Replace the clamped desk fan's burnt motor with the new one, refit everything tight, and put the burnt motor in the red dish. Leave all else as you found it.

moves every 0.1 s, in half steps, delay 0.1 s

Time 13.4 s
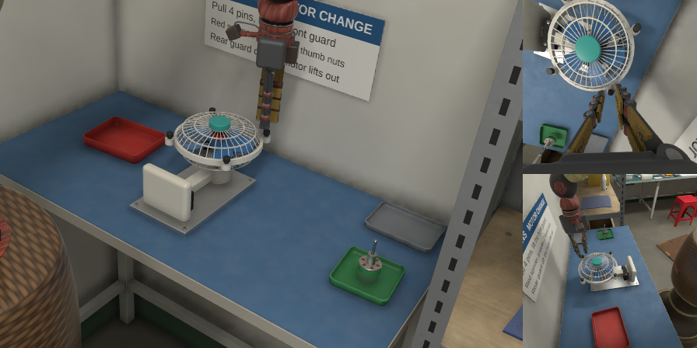C533 R520654538500600502518498598021e461526472

R470496494 B511490500
R472498495 B510490500
R474496495 B510491500
R477496494 B509492500
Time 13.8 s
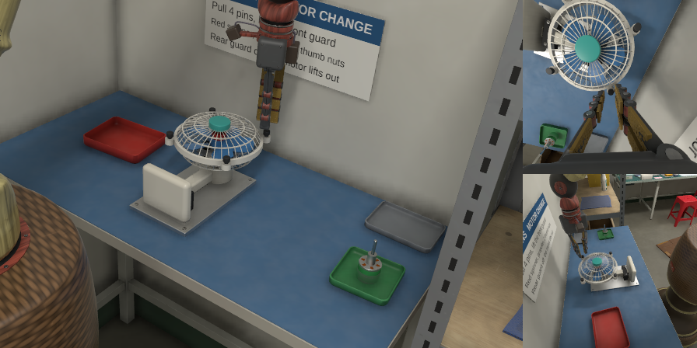C533 R521654538500600502518498598021e465523472

R480496497 B508493500
R482496496 B506494500
R484496497 B505496500
R489496496 B504497500
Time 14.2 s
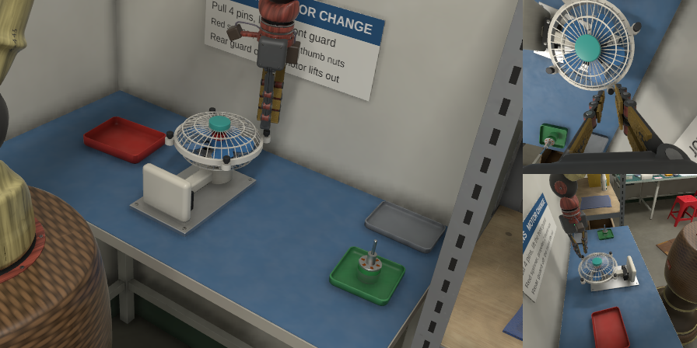C533 R521654538500600502518498598021e467522471

R492496497 B503497500
hold
hold
hold
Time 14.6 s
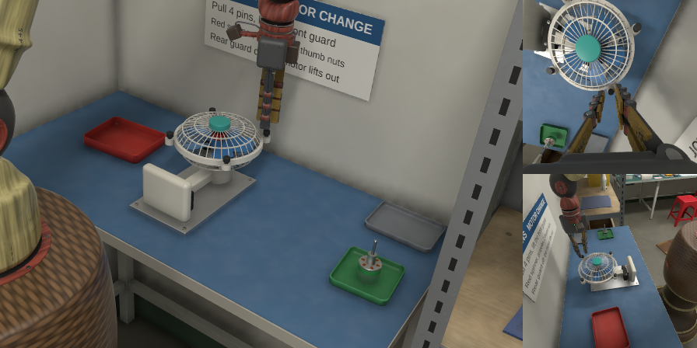C533 R521654538500600502518498598021e468521471

hold
hold
hold
R503498499
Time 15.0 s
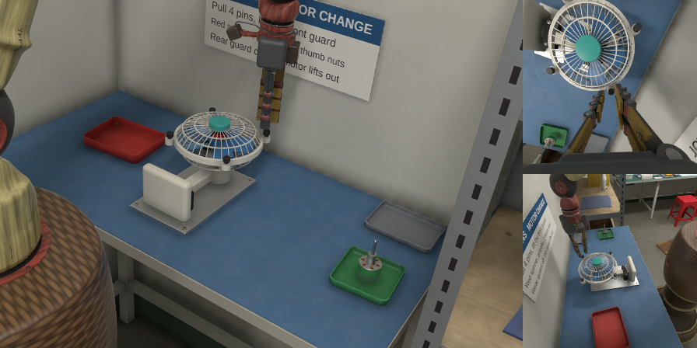C533 R521654538500600502518498598021e468521471

R504500501
R502500501
hold
hold
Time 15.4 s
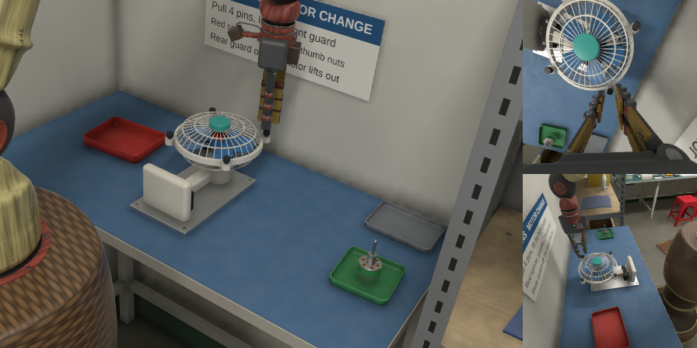C533 R521655538500600502518498598021e468522472

hold
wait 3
R501508498
R501520498
R501526496
